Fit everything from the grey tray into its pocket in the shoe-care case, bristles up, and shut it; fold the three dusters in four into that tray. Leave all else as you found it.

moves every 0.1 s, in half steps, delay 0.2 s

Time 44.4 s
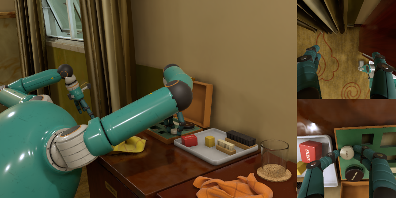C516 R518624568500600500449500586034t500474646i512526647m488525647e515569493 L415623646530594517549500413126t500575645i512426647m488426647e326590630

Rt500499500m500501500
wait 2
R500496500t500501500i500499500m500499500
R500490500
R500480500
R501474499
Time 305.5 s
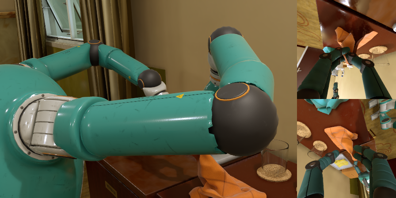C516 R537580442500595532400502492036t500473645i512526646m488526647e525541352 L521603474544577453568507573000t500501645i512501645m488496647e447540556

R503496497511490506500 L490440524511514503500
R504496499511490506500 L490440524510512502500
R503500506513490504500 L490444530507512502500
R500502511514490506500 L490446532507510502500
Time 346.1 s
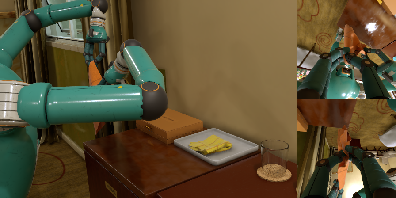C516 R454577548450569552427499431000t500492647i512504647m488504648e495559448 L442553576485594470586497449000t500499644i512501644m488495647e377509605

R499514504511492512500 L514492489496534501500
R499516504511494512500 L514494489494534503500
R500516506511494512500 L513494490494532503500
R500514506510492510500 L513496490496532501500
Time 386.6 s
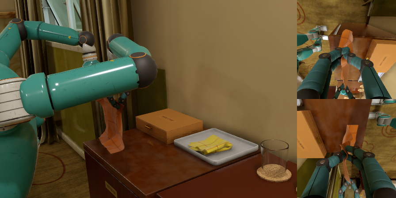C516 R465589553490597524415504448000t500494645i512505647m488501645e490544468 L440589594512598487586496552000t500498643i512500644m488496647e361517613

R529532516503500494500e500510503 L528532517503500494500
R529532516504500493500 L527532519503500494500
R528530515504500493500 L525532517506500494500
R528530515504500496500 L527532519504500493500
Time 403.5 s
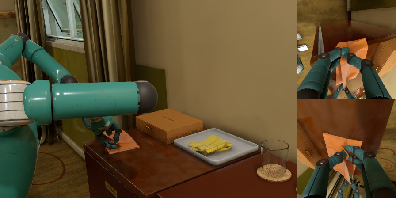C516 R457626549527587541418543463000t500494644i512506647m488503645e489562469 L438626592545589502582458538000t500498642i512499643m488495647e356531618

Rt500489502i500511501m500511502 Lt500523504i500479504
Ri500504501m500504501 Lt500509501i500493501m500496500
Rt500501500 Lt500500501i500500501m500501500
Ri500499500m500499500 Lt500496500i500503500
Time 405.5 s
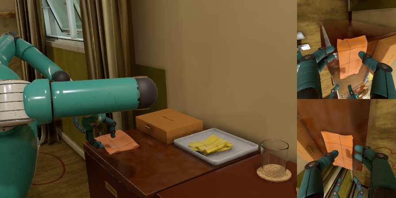C516 R450619544527587541418543463040t500471646i512528647m488528647e489559470 L430619589546589501582457538060t500539646i512462647m488462647e345530617

R500484477497496503500 L491498517497518483500
R506488477497496503500 L497502520496520482500
R507488476 L498504521496522479500
R509488478497498503500 L498506521496522479500
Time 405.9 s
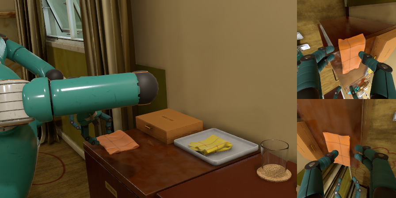C516 R448613539525588540418542461040t500471646i512528647m488528647e490555468 L427616591553585495581451531060t500539646i512462647m488462647e334531615

R507490479496496501500 L498504521496522479500
R506492483496496501500 L498504516497518483500
R504494487 L500502514497514486500
R504494490499498501500 L498502510497512489500
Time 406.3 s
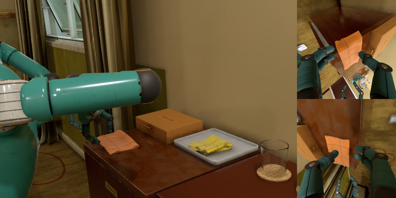C516 R449611535523589539418540459040t500471646i512528647m488528647e492553463 L427617595563577485578441521060t500539646i512462647m488462647e327532614

R504494490 L500502508499510490500
R503494489499498501500 L500502508499510490500
R504494487 L500502511500512489500
R504494490499500501500 L500502511499512487500
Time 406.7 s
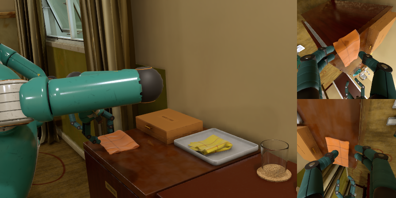C516 R450610532522590538419538456040t500471646i512528647m488528647e493551460 L427617598569569477573433515060t500539646i512462647m488462647e326533613

R504494490499498501500 L501502510497512489500
R506492486497498503500 L501502513497514486500
R506490480497498503500 L503502517498518480500
R507490479496496501500 L502502520498522477500
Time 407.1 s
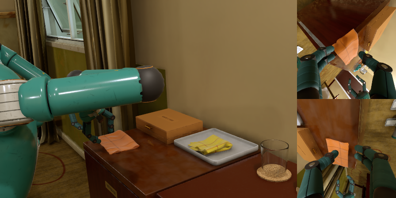C516 R451608529521591537419537455040t500471646i512528647m488528647e494550457 L427618600572563471568427510060t500539646i512462647m488462647e327534614

R510488476 L504504521496522476500e521524513
R510486473497498503500 L505510520496522476500
R513486471497498503500 L507518516498522477500
R516486468497500503500 L512518513498522477500
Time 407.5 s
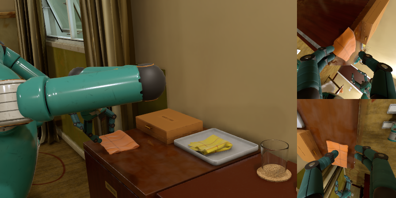C516 R453606525519592535419535452040t500471646i512528647m488528647e495548451 L427618604575551459557418502060t500539646i512462647m488462647e330537616

R515486466497500503500 L515524510496520479500
R516484468497500503500 L515524510496520479500
R518486466494500503500 L515524510496522479500
R516486465 L515526510496522479500
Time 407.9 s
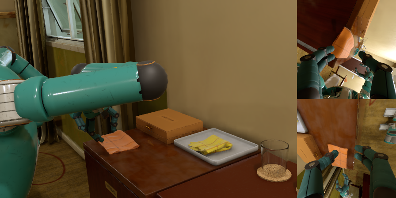C516 R456603518517593534419532451040t500471646i512528647m488528647e495545442 L430622607575538445543410496060t500539646i512462647m488462647e339545620

R516484465497502503500 L515526510498522477500
R516484465496502504500e492478452 L515526510498520477500
R518484466e490478452 L515526510496520479500
R516486468497500503500 L517524509496520479500
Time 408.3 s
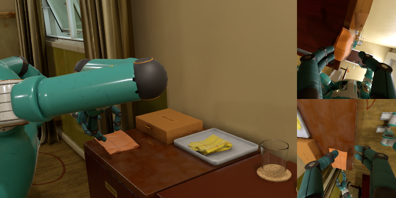C516 R460600510515594531418530451040t500471646i512528647m488528647e495542432 L433627609570524433526404492060t500539646i512462647m488462647e350557621

R515488469497500503500 L517522509498520480500
R512490475 L511518506497516486500
R507492485497500500500 L507512504497510491500
R504496493 L503506503499504496500
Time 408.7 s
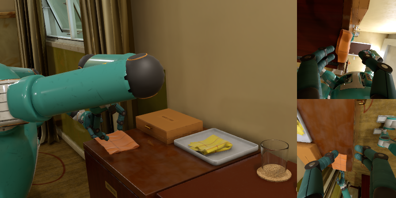C516 R463597504513595529417527450040t500471646i512528647m488528647e492538421 L435631610563513423511401492060t500539646i512462647m488462647e362572619

R501498499 L501502501500500497500
hold
hold
L501502496
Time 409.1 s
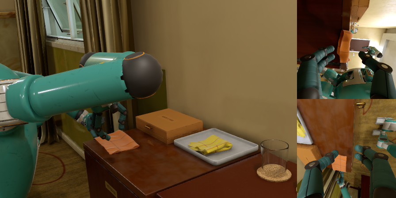C516 R464596501513595528417526450040t500471646i512528647m488528647e492537419 L437634611558509419505400493060t500539646i512462647m488462647e367578617

L503504492
L506508483
L510512476
L513514471
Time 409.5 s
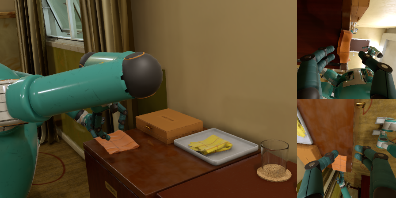C516 R464596501513595528417526450040t500471646i512528647m488528647e492537419 L437634610558508419504400493060t500539646i512462647m488462647e366578617

L513514468
L512514469
L510514473e507498499
L509510480
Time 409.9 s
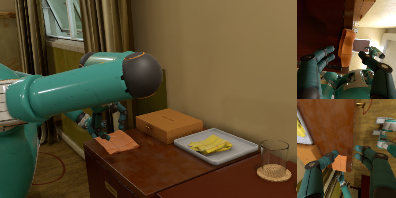C516 R464596501513595528417526450040t500471646i512528647m488528647e492537419 L440637604559509419504400493060t500539646i512462647m488462647e366578617

L507506487
hold
hold
hold
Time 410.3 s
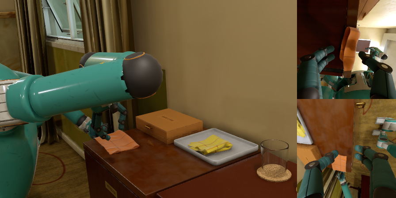C516 R464596501513595528417526450040t500471646i512528647m488528647e492537419 L442639600559509419504400493060t500539646i512462647m488462647e368578616

L500500500
L501500496
L504498493
L507498493
L506498492
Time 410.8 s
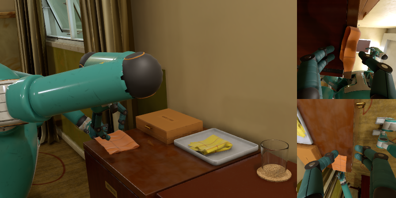C516 R464595501513595528417526450040t500471646i512528647m488528647e492537419 L442639599559509419505400493060t500539646i512462647m488462647e368578616

L507498490
L507498490
L507498490
L506496492
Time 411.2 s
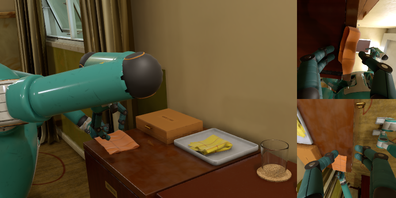C516 R464596501513595528417526450040t500471646i512528647m488528647e492537419 L443638598559509419504400493060t500539646i512462647m488462647e368578617

L503492494
L503490497
L500490500
L500488500
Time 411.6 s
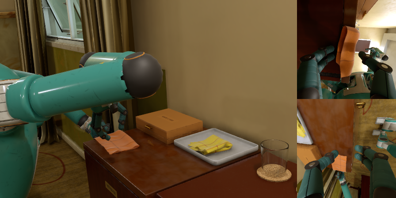C516 R464596501513595528417526450040t500471646i512528647m488528647e492537419 L444637596559509419505400493060t500539646i512462647m488462647e368577617

L500488503
L500488500
L500488500
L500488500
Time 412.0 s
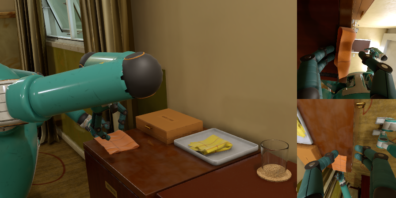C516 R464595501513595528417526450040t500471646i512528647m488528647e492537419 L444635596559509420505400493060t500539646i512462647m488462647e367575618

L499488501
L500488500
L500488500
L500488500
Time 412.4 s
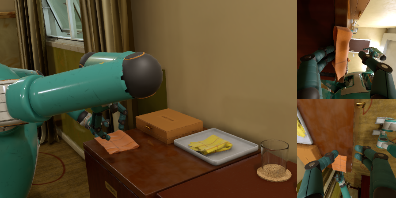C516 R464596501513595528417526450040t500471646i512528647m488528647e492537419 L444632596559509419505400493060t500539646i512462647m488462647e366573618

L500490500
L500490500
L499492501
hold
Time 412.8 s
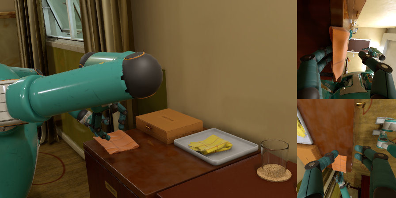C516 R464596501513595528417526450040t500471646i512528647m488528647e492537419 L444630596559509419505400493060t500539646i512462647m488462647e365571619

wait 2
Lt500495500i500505500m500505500
hold
L501500501t500495500i500505500m500505500
Lt500495500i500505500m500505500
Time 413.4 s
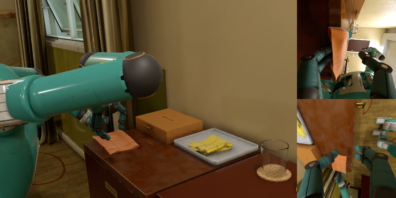C516 R464596501513595528417526450040t500471646i512528647m488528647e492537419 L444629596559509419505400493059t500538646i512463647m488463647e364570619

Lt500495500i500506500m500505500
Lt500494500i500506500m500505500
Lt500494500i500506500m500505500
Lt500494500i500506500m500505500
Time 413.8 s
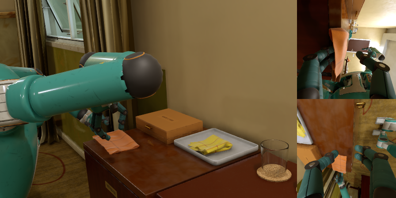C516 R464596501513595528417526450040t500471646i512528647m488528647e492537419 L444629596559509419505400493046t500532646i512469647m488469647e364570619

Lt500494500i500506500m500505500
Lt500494500i500506500m500505500
Lt500494500i500506500m500505500
Lt500494500i500506500m500505500
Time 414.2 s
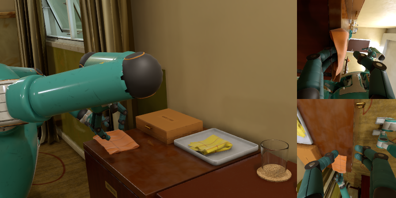C516 R464595501513595528417526450040t500471646i512528647m488528647e492537419 L444629596559509419505400493034t500526646i512475647m488474647e364570619

Lt500494500i500506500m500505500
Lt500494500i500506500m500505500
Lt500494500i500506500m500505500
Lt500494500i500506500m500505500
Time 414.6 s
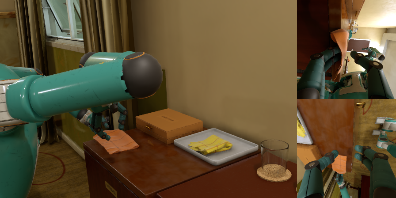C516 R464596501513595528417526450040t500471646i512528647m488528647e492537419 L444629596559509419505400493019t500517646i512483647m488480647e364570619

Lt500494500i500506500m500505500
Lt500494500i500506500m500505500
Lt500494500i500506500m500505500
Lt500494499i500507499m500505500
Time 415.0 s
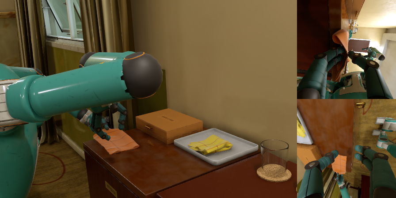C516 R464596501513595528417526450040t500471646i512528647m488528647e492537419 L444629596559509419505400493005t500510646i512490647m488486647e364570619

Lt500493499i500508499m500506500
Lt500497498m500506499
Lt500497498i500504498m500507499
Lt500497498m500508499
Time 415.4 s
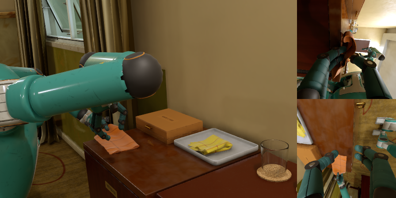C516 R464595501513595528417526450040t500471646i512528647m488528647e492537419 L444629596559509419505400493000t500507647i512492649m488490648e364570619

hold
Li500505498m500503498
Lt500484492i500514494m500511494
Lt500473485i500523489m500520489
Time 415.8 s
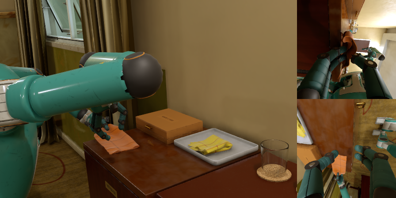C516 R464595501513595528417526450040t500471646i512528647m488528647e492537419 L444629596559509419505400493000t500509647i512493648m488493648e364570619

Lt500467478i500528484m500526485
hold
hold
L499502501
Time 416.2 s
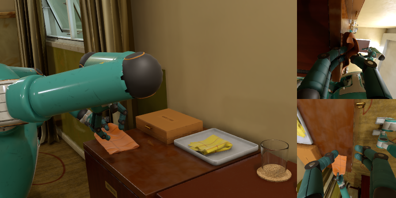C516 R464595501513595528417526450040t500471646i512528647m488528647e492537419 L444629596559509419505400493000t500508646i512494648m488494647e364570619

hold
L500502503
L500502503
hold
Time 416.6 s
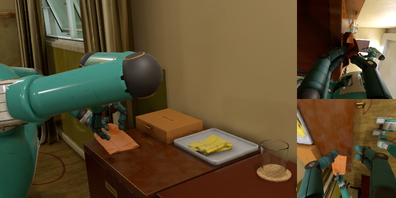C516 R464596501513595528417526450040t500471646i512528647m488528647e492537419 L444629596559509419504400493000t500507646i512494648m488495647e364570619

hold
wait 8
L499496501501500501500
L497492506506500503500
L496484510510500504500
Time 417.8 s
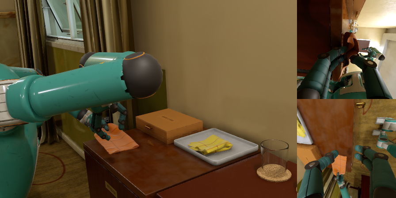C516 R464596501513595528417526450040t500471646i512528647m488528647e492537419 L444629597559509419505400493000t500507646i512494648m488495647e364571619

L493476513513500507500e486454508
L490472513515498510500e481446510
L490472515515498510500e479446507
L491474514518500510500
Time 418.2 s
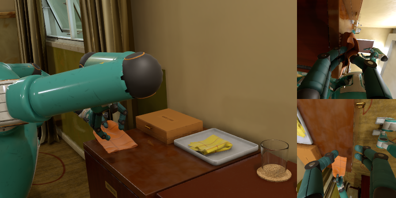C516 R464596501513595528417526450040t500471646i512528647m488528647e492537419 L443626599558517421509402485000t500507646i512494648m488495647e362565620

L494474511518502510500
L494472508520502512500
L494474508520500512500
L494476508520500512500
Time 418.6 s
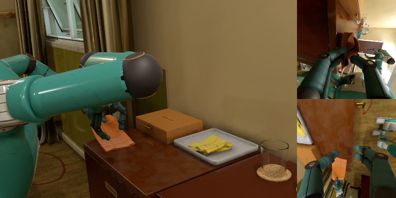C516 R464595501513595528417526450040t500471646i512528647m488528647e492537419 L441620602556532424516405472000t500507646i512494648m488495647e358554621

L496476507520500512500
L496476507520500512500
L496476507518500513500
L496474507518500513500
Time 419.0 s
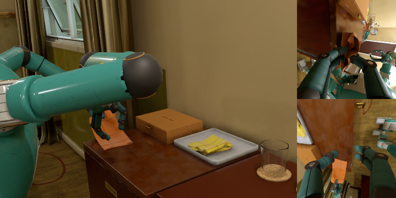C516 R464595501513595528417526450040t500471646i512528647m488528647e492537419 L440616603554546429523411461000t500507646i512494648m488495647e353545621

L496474507520500512500
L496476507520500512500
L496476507520500512500
L496478507518500510500
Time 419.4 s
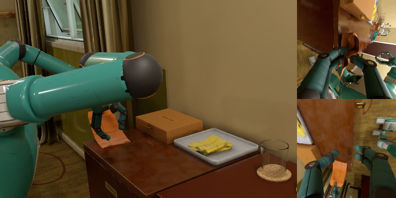C516 R464596501513595528417526450040t500471646i512528647m488528647e492537419 L439610605549561438532421447000t500507646i512494648m488495647e350538620

L496480504515502510500
L497484503511502509500
L499490501508500506500e501484496
hold
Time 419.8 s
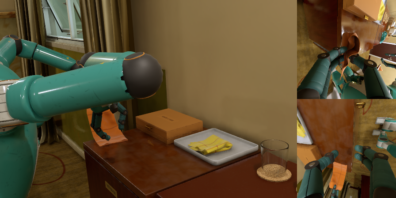C516 R464596501513595528417526450040t500471646i512528647m488528647e492537419 L438606606544571445537430439000t500507646i512494648m488495647e348533618

hold
L500500500
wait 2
L497500506500502497500
L494500511501502496500
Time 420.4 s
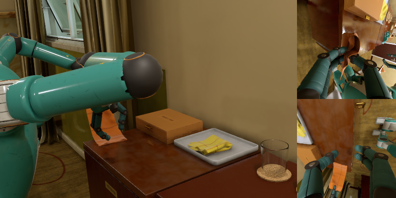C516 R464595501513595528417526450040t500471646i512528647m488528647e492537419 L437605606542574448539433436000t500507646i512494648m488495647e348531618

L490498518504504493500
L487498518507504493500
L490498510511504497500
L499498499517502503500
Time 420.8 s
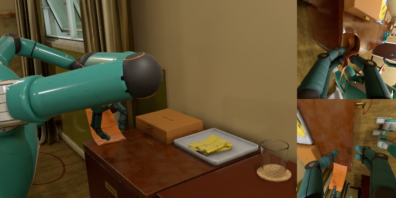C516 R464595501513595528417526450040t500471646i512528647m488528647e492537419 L437605608543574448536433435000t500507646i512494648m488495647e346531618

L506496489520500506500
L509496483520500509500
L509498480521500510500
L510500479521500510500
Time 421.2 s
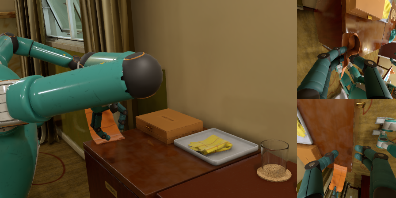C516 R464595501513595528417526450040t500471646i512528647m488528647e492537419 L435605609542578454534439428000t500507646i512494648m488495647e344530617

L512502478521500510500
L510502476521500510500
L512502475520500509500e528478495
L513504476520500509500e533474494
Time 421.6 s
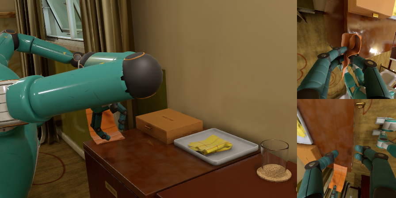C516 R464595501513595528417526450040t500471646i512528647m488528647e492537419 L438605605536588468539455419000t500507646i512494648m488494647e347527617

L513506476521500510500e537482495
L512510475521500510500e538490496
L512512472522500509500
L512510472521500507500
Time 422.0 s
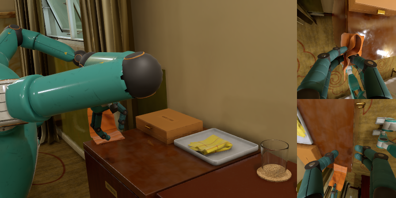C516 R464595501513595528417526450040t500471646i512528647m488528647e492537419 L440606600529594482541471414000t500507646i512494648m488494647e354522616

L512510472520500509500
L513512473521500510500
L513514473521500510500
L513514473520500509500
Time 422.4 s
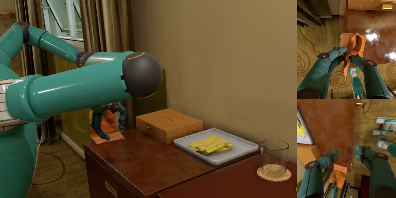C516 R464596501513595528417526450040t500471646i512528647m488528647e492537419 L442608594523597497543487411000t500507646i512494648m488494647e364519614

L510516473518500507500
L510520473515500507500
L512522475515500507500
L510522476515500507500m500525486
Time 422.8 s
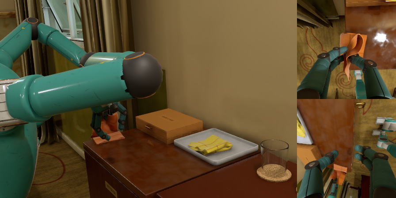C516 R464596501513595528417526450040t500471646i512528647m488528647e492537419 L445612589516598511543503410000t500507646i512494648m488494647e377516610

L507516482514500506500
L504512487508500503500e534494478
L503506494504500501500e519498488
Le507502496
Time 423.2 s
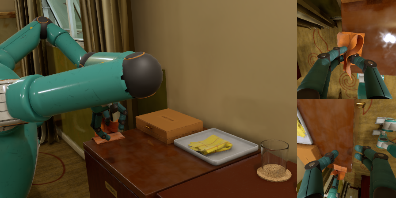C516 R464596501513595528417526450040t500471646i512528647m488528647e492537419 L447616585511597521543514411000t500507646i512494648m488494647e389516604

hold
hold
hold
hold
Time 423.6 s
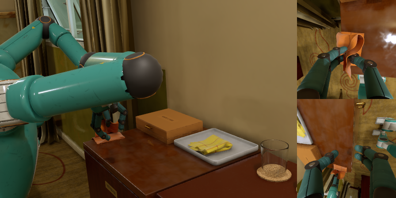C516 R464595501513595528417526450040t500471646i512528647m488528647e492537419 L447617584510597524543517411000t500507646i512494648m488494647e391516603

L501504496501500501500
L503508492506500503500
L506514489508500503500
L506518486510500504500
L506522483511500506500
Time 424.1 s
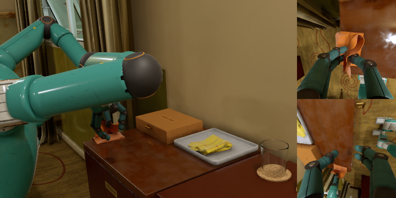C516 R464595501513595528417526450040t500471646i512528647m488528647e492537419 L448618583509596526542520412000t500507646i512494648m488494647e393516602

L507522482513500507500
L507522485514500506500
L506520486514500506500
L504518490511500506500
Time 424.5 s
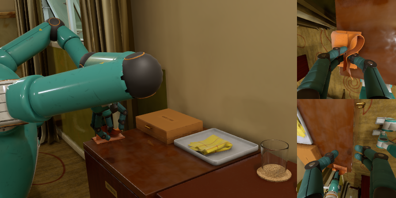C516 R464596501513595528417526450040t500471646i512528647m488528647e492537419 L449622580505594533542528413000t500507646i512494648m488494647e402518597

L504512493507500504500
L501506496504500501500
hold
hold
